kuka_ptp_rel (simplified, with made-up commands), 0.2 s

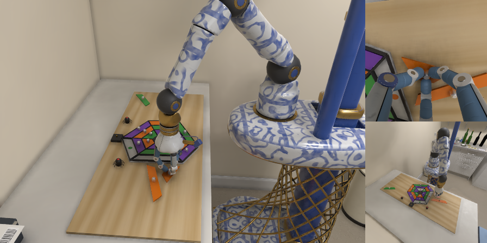R joints -29 40 3 110 -5 30 -18, 430 228 32, 0 -1 -100, 59 81 -1, 10, tips 0 -13 147, 11 7 147, -12 6 147. Torso joints 533. Base. Camera 348 993 675, 5 -86 -51, -100 -7 2

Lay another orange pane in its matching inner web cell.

GRIP(0.0)
SET_thumb({thumb_x 0.0, thumb_y -0.7, thumb_z -0.7})
SET_index({index_x 0.1, index_y -0.5, index_z -1.5})
SET_middle({middle_x 5.4, middle_y -1.7, middle_z -1.6})
